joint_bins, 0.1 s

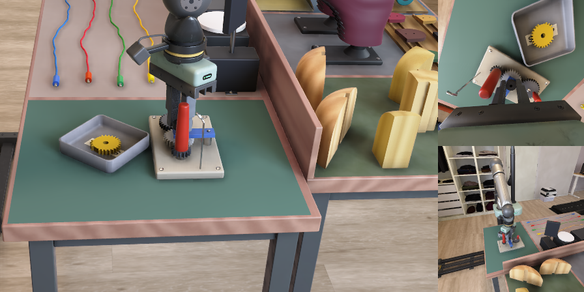R joints 21 35 18 102 -15 45 148, 555 -71 59, 0 0 -100, -58 81 0, 21. Torso joints 453. Camera 426 -1066 642, 17 83 -53, 99 -15 8

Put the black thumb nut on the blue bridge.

128 128 128 128 128 128 128 0 128
